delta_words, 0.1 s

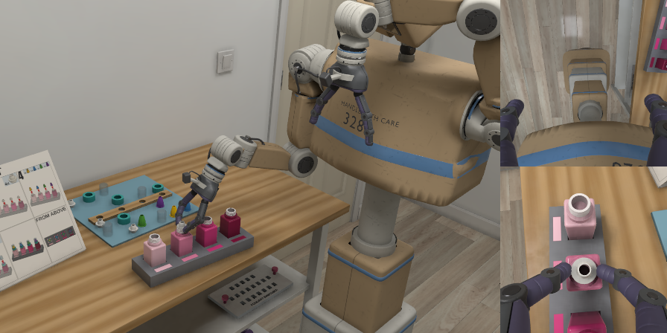R -124 851 1362, -45 84 -30, -55 1 83, 25, tips 0 -21 146, 0 21 146. L 229 465 1173, 0 100 0, -72 0 70, 126, tips 0 75 146, 0 -74 147. Base. Camera 973, 3 44 90, 100 -7 0

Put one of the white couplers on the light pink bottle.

R left 1 up 8 open 9t500494500i500506500 L right 0 tipaway 0 B500500500
